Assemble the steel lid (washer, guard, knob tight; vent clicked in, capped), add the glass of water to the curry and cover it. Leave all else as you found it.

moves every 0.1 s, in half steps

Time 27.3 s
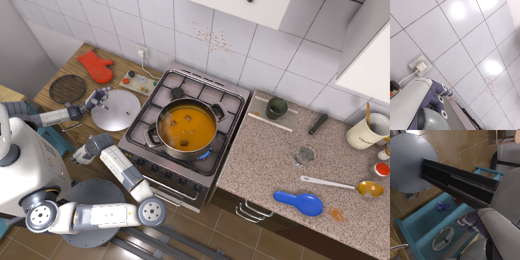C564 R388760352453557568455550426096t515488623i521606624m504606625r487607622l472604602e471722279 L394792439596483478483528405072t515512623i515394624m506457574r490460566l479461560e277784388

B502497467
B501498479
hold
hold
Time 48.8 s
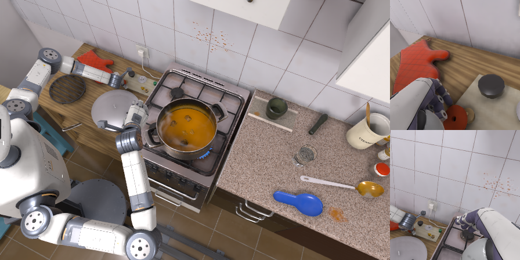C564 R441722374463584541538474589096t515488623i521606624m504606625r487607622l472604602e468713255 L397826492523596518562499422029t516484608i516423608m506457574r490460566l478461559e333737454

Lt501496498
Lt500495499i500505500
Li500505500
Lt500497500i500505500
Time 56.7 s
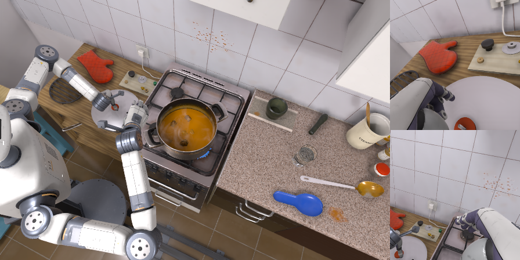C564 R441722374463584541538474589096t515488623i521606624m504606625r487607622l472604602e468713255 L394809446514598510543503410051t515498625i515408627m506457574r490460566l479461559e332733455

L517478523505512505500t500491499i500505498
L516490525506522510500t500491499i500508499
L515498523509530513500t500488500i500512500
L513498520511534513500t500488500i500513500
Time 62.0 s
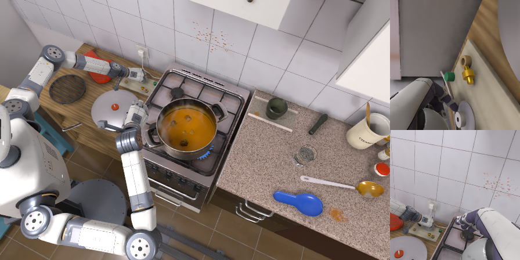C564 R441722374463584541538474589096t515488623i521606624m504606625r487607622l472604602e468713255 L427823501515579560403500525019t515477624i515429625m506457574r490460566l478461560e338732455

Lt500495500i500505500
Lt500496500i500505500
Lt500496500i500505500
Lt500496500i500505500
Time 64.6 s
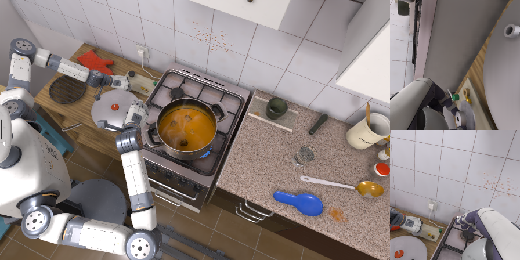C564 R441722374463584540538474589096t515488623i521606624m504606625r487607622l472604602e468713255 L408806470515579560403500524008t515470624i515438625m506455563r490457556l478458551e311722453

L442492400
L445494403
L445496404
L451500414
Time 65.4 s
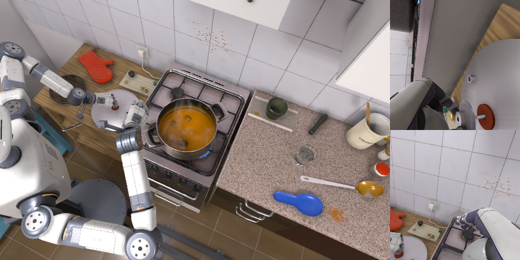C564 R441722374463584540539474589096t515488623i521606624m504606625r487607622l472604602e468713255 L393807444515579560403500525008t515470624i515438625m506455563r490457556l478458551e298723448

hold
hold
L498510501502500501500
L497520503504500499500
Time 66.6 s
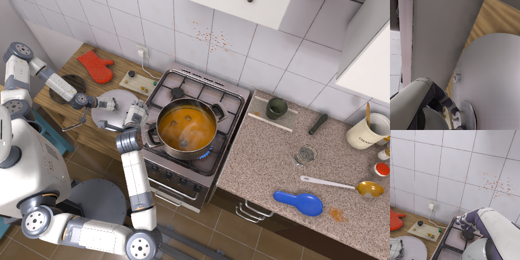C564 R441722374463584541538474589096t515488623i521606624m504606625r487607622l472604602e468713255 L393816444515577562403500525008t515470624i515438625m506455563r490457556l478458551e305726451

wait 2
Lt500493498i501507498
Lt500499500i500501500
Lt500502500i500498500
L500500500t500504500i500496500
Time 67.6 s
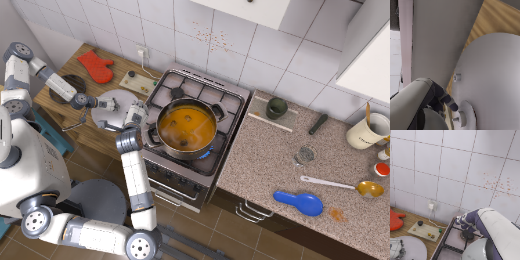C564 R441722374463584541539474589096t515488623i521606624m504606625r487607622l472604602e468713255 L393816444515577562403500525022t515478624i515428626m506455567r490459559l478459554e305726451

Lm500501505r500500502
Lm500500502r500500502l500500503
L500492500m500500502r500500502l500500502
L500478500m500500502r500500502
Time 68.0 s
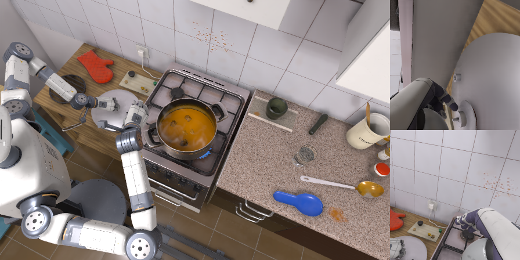C564 R441722374463584541539474589096t515488623i521606624m504606625r487607622l472604602e468713255 L393816444515577562403500525022t515479624i515428626m506455572r490459562l478460558e304725451

L500464500r500500502
L500454500m500501501r500500502
L500462500m500501501r500500502
hold
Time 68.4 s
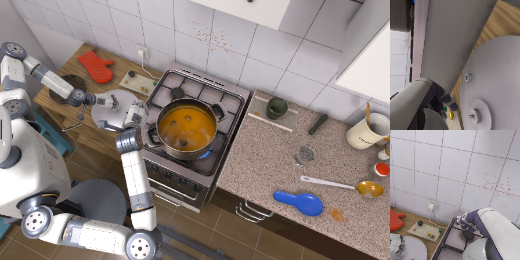C564 R441722374463584541538474589096t515488623i521606624m504606625r487607622l472604602e468713255 L393808444515577562403500524021t515479624i515428626m506456574r490459565l478461559e299723449

Lr500501501
hold
hold
hold
Lt500503501i500495501m499500504
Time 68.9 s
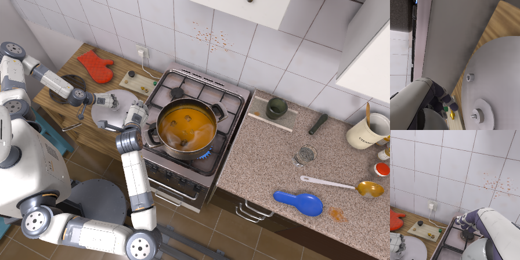C564 R441722374463584541539474589096t515488623i521606624m504606625r487607622l472604602e468713255 L393808444515577562403500525021t515479624i515428626m506457574r490460566l478461559e299723449

Lt500513502i502484502m499496522
L500500500t500525501i505474500m498473543
Lt500528498i506474497m499448544
Lt500520497i506483497m500445526
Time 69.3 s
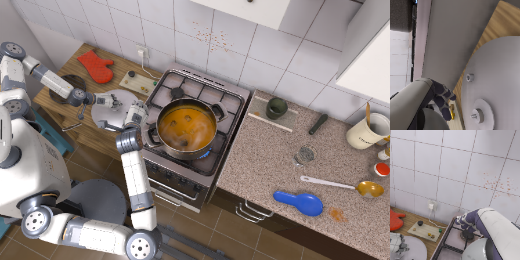C564 R441722374463584541539474589096t515488623i521606624m504606625r487607622l472604602e468713255 L393808444515577562403500525070t515502626i520402626m504431619r490460566l478461559e299723449

Lm502466506
Lm502484500
Li501500500
L499498502t500495501i500505501m501507500
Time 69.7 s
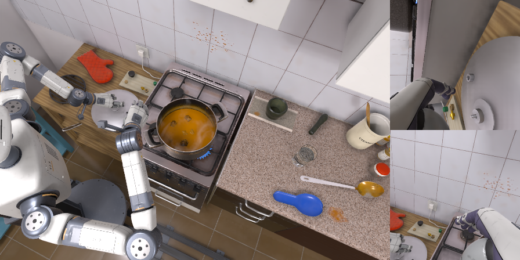C564 R441722374463584541539474589096t515488623i521606624m504606625r487607622l472604602e468713255 L393808444515577562403500525096t515512623i523394624m506395626r490460566l478461559e299723449

L502484509t500489501i500512501m500511499
L506472518t500485501i500512501m500511500
L509474527497490497500t500488500i500508499m500512500
L510486532495480495500t500489500i500508499m500511500
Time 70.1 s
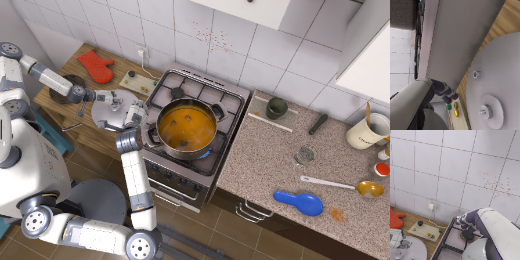C564 R441722374463584541538474589096t515488623i521606624m504606625r487607622l472604602e468713255 L394803448514578561403500522073t515497625i523408626m506409625r490460566l478461559e296723447

L510494532492470492500t500495500i500509500m500505500
L511498530490466489500t500496500i500504500m500503500
L509498529490464489500
L511498530490464489500t500493500i500501500m500504500r500499499l501500499
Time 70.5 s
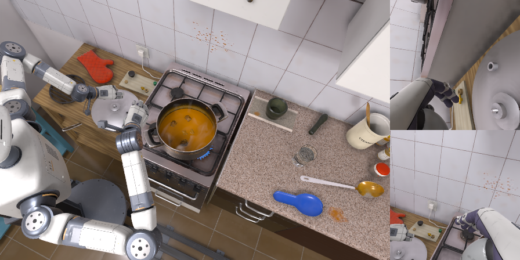C564 R441722374463584540539474589096t515488623i521606624m504606625r487607622l472604602e468713255 L395803454506581559400508500061t515491624i523415626m506416625r490460566l478461559e300723449

L512498534490462489500t500498500m500501500r500499500l501500500
L511500536490462489500t500493500i500505500m500504500r500500499l501500499
L510500538489464489500t500503500i500501500m500499500r500500501l500500501
L512500540489464489500t500503500
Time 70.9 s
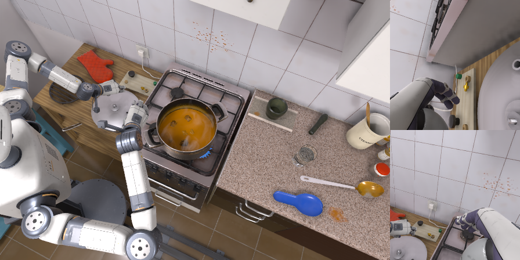C564 R441722374463584540539474589096t515488623i521606624m504606625r487607622l472604602e468713255 L397803461498585553405514473052t515486625i523418626m506419625r490460565l479461559e305724451

L512500540490464489500
L514500541490464489500
L513500543490462489500
L511500542490462489500e533496509
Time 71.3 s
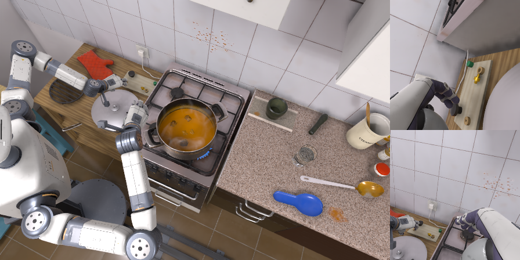C564 R441722374463584541539474589096t515488623i521606624m504606625r487607622l472604602e468713255 L399803468493589546415518451057t515489625i523417626m506417625r490460566l479461560e311725453

L511498542490464489500
L511498542490464489500
L511500542490464491500
L511500542490464489500
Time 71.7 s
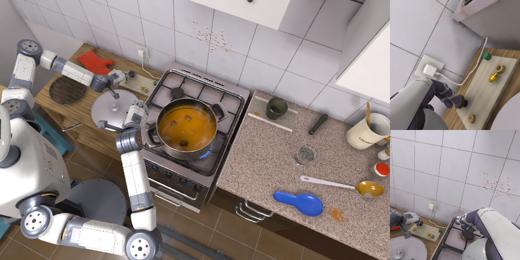C564 R441722374463584541538474589096t515488623i521606624m504606625r487607622l472604602e468713255 L402803477488593535434519427058t515489625i523417626m506417625r490460566l479461560e318724454

L511500542490464489500
L509500542490464489500
L511500542489464489500
L511500542489462489500
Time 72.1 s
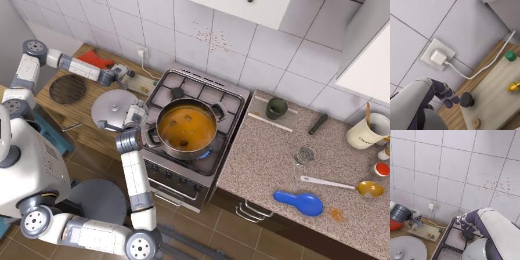C564 R441722374463584541539474589096t515488623i521606624m504606625r487607622l472604602e468712255 L404803486488596525457518411058t515489625i523417626m506417625r490460566l479461560e323725455

L511500542490462489500
L509500542490464489500e534498503
L508500539490464489500
L509500538490464489500
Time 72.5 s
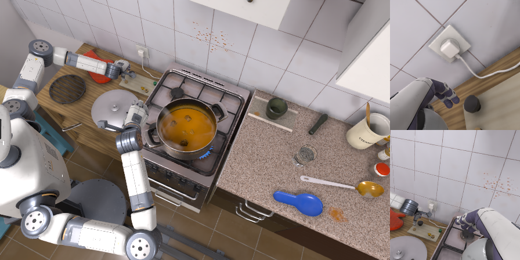C564 R441722374463584540539474589096t515488623i521606624m504606625r487607622l472604602e468713255 L406803494490598515483513402058t515489625i523417626m506417625r490460566l479461560e330726456

L507502535490464491500
L508502533490464489500
L506502531490462489500
L505502528490464489500
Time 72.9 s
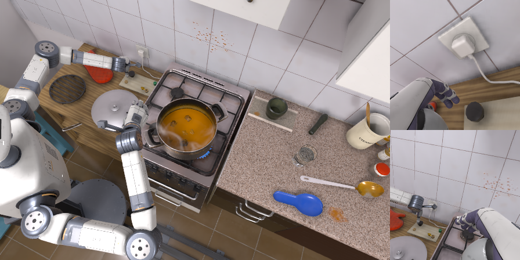C564 R441722374463584541539474589096t515488623i521606624m504606625r487607622l472604602e468713255 L408804500495600505510506401058t515489625i523417626m506417625r490460566l479461560e336727455

L508504533492470492500
L509508536493478494500
L507520529497486497500
L505528520
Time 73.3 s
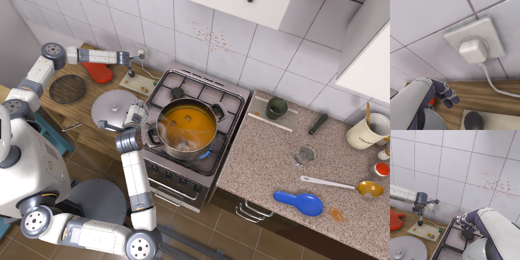C564 R441722374463584541539474589096t515488623i521606624m504606625r487607622l472604602e468713255 L410806507499600500527500404058t515489625i523417626m506417625r490460566l479461560e343729455

L502522509
hold
L500500500
hold
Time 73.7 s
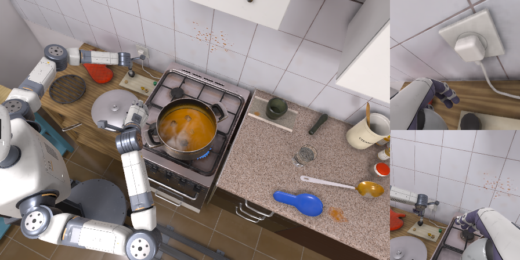C564 R441722374463584541538474589096t515488623i521606624m504606625r487607622l472604602e468713255 L410809508499600500527500404058t515489625i523417626m506417625r490460566l479461560e344731454

hold
L500518500
L500534500
L500542500e514512495
L499538502
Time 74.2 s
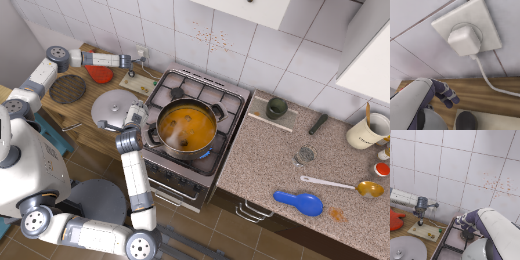C564 R441722374463584541539474589096t515488623i521606624m504606625r487607622l472604602e468713255 L410814508499600500527500404058t515489625i523417626m506417625r490460566l479461560e346733454

L502532501
L500528500
L500518500
hold
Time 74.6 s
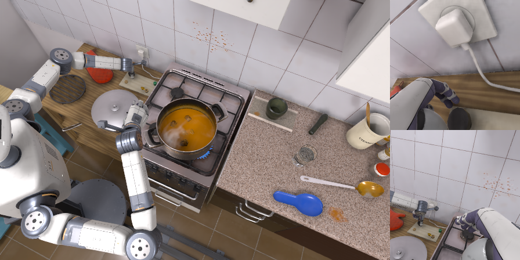C564 R441722374463584541539474589096t515488623i521606624m504606625r487607622l472604602e468713255 L410820508499600500527500404058t515489625i523417626m506417625r490460566l479461560e348735453

hold
Lt500495500i500505500m500505500
hold
Lm500505500
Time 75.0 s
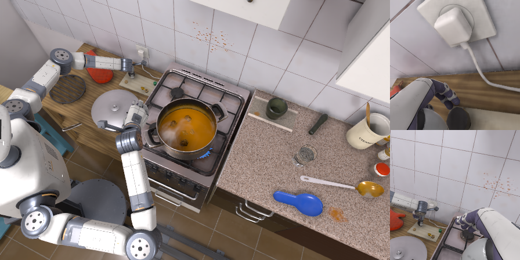C564 R441722374463584541538474589096t515488623i521606624m504606625r487607622l472604602e468713255 L410820508499600500527500404051t515486625i523421626m506420625r490460566l479461560e348735453

Lt500496500i500505500m500505500
Lt500496500i500505500m500505500
Lt500496500i500505500m500505500
Lt500496500i500506500m500505500
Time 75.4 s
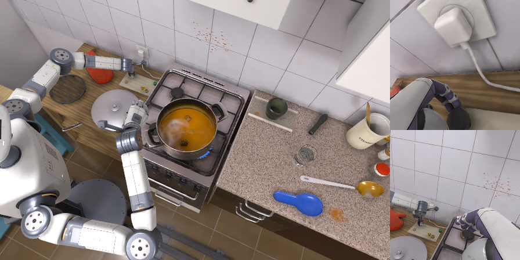C564 R441722374463584541538474589096t515488623i521606624m504606625r487607622l472604602e468713255 L410820508499600500527500404041t515482625i523426626m506426625r490460566l479461560e348735453

Lt500496500i500506500m500505500
Lt500499500i500501500m500501500
Lt501485497i500506498m500505498r500500499l500500499
Lt502472492i499512496m499511495r500500497l500500497
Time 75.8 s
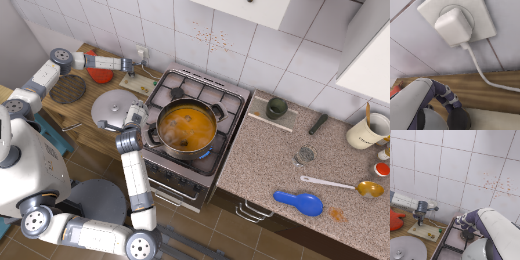C564 R441722374463584541538474589096t515488623i521606624m504606625r487607622l472604602e468713255 L410820508499600500527500404036t515480624i524429625m506429625r490460566l479461559e348735453

Lt503464488i498517495m499516494l501500497
Lr500500497
Lt503465488i498519495m500517494r500500497l501499498
Ll500500498
Lr500500497l500500498
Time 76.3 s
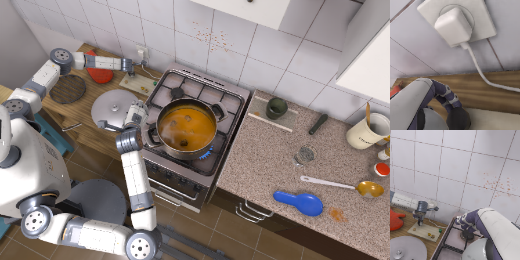C564 R441722374463584541539474589096t515488623i521606624m504606625r487607622l472604602e468713255 L410820508499600500527500404035t515479624i524429625m506429625r490460561l479460555e348735453

Lr500500497l500500498
hold
L500488500t504465488r500499497l500499498
L500466500
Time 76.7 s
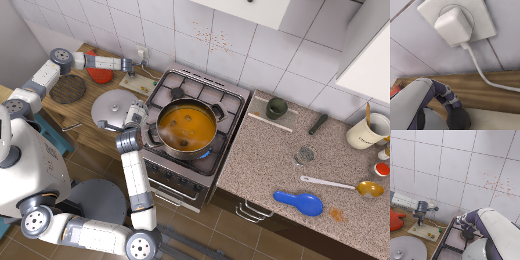C564 R441722374463584541539474589096t515488623i521606624m504606625r487607622l472604602e468713255 L410819508499600500527500404035t515479624i524429625m506429625r490459558l479460553e348735453

L497446489
L491436471r499499499l500499499
L484440444500494500500
L477458417500486500500e457472507
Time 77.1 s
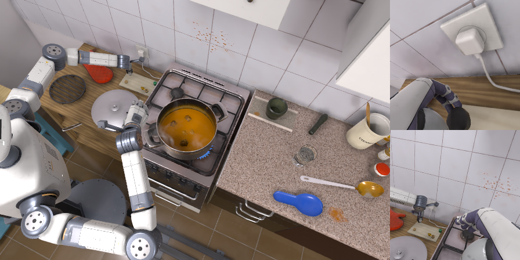C564 R441722374463584541538474589096t515488623i521606624m504606625r487607622l472604602e468713255 L408808502500600500528501404035t515479624i524429625m506429625r490458557l478458552e341730455

L472476397498482499500r500498499e464478505
L471488391498482501500
L470492388499484502500
L470494386499484502500
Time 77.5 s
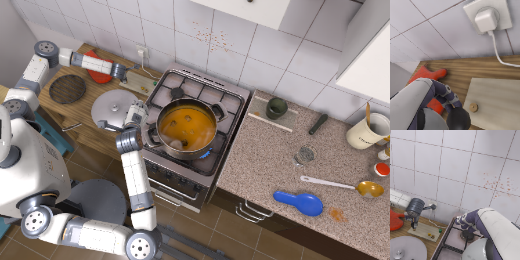C564 R441722374463584541538474589096t515488623i521606624m504606625r487607622l472604602e468713255 L403804481500600501540501408035t515479624i524429625m506429625r490457556l478458551e335727455

L470494388498484501500
L472494389498484501500
L470496388498484501500
L471498393499482502500e517508498
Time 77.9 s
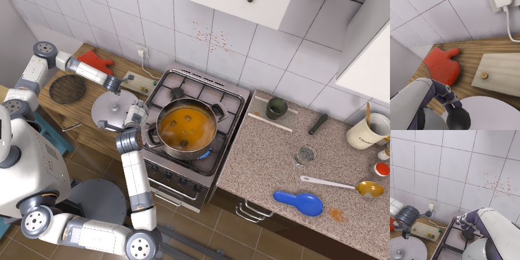C564 R441722374463584540538474589096t515488623i521606624m504606625r487607622l472604602e468713255 L396802458500600500549500413035t515479624i524429625m506429625r490457556l478458551e333728455

L476504411499484502500e521504499
L485514440e519508499
L492518469t505465487
L497512489
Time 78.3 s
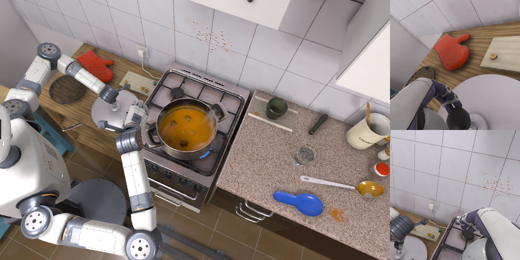C564 R441722373463584541539474589096t515488623i521606624m504606625r487607622l472604602e468713255 L393804445499600501555501417034t515479624i524429625m506429625r490457556l478458551e337730455

L501504498498500499500
hold
hold
L498506499
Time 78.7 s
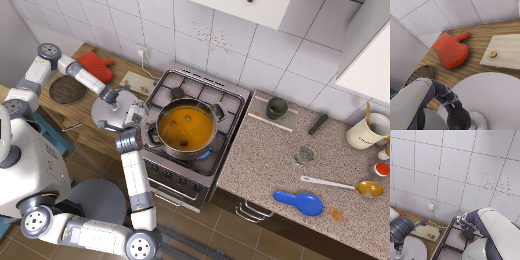C564 R441722374463584541539474589096t515488623i521606624m504606625r487607622l472604602e468713255 L393804445499600500555500417034t516478624i524429625m506429625r490457556l478458551e337730455

L498514499
L498516499
L500514500
L500512500501500498500t503466488i497520494
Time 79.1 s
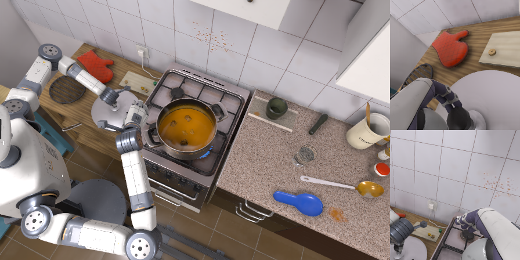C564 R441722374463584540538474589096t515488623i521606624m504606625r487607622l472604602e468713255 L393807444499600500555500417034t516478624i524429625m506429625r490457556l478458551e337731455

L500512500
L500508500
hold
hold
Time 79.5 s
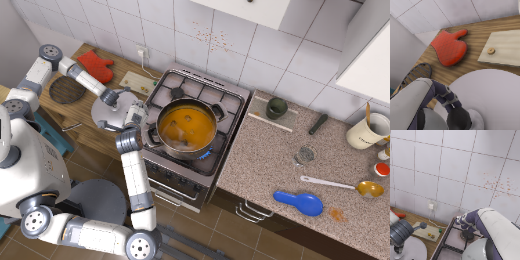C564 R441722374463584541538474589096t515488623i521606624m504606625r487607622l472604602e468713255 L393809444500600500555500417034t516478624i523429625m506429625r490457556l478458551e337732455

L500502500500546500500
L500502500500592500500
L498502499500616500500
L500502500500618500500e400472494
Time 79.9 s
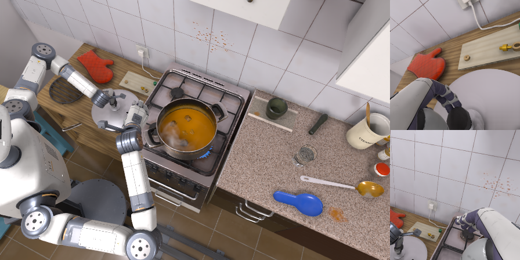C564 R441722373463584541539474589096t515488623i521606624m504606625r487607622l472604602e468713255 L393809445500600500508500400034t517478624i523429625m506429625r490457556l478458551e327729455

L500502500500620500500
L501502498500620500500
L499502498500614500500
L499502498498606499500
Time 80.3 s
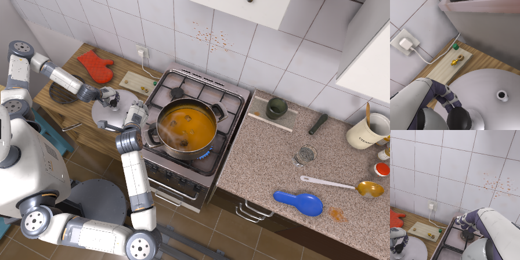C564 R441722374463584541538474589096t515488623i521606624m504606625r487607622l472604602e468713255 L393809444499600500433499426034t517478624i523429625m506429625r490457556l478458551e306724451

L498502499498592499500
L498502499499574498500
L500502500501562498500
L499502502500558500500
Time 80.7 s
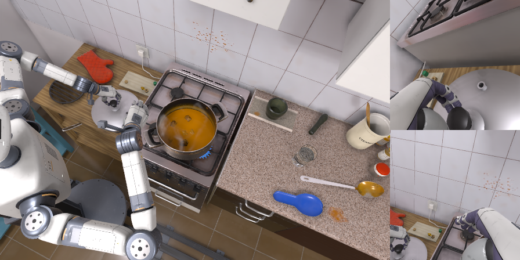C564 R441722374463584541539474589096t515488623i521606624m504606625r487607622l472604602e468713255 L393809444500600500404500472034t517479624i523429625m506429625r490457556l478458551e297722448

L499502502500556500500t501465488
L499502502500554500500
L499502502500554500500
L499502502500554500500
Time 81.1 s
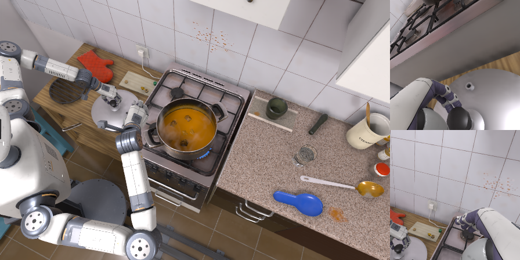C564 R441722373463584541539474589096t515488623i521606624m504606625r487607622l472604602e468713255 L393809444499600500400499509034t516478624i523429625m506429625r490457556l478458551e297721448

L500502500500554500500
L500504500500562500500
L500502500498574499500
L500502500498582499500e550504522
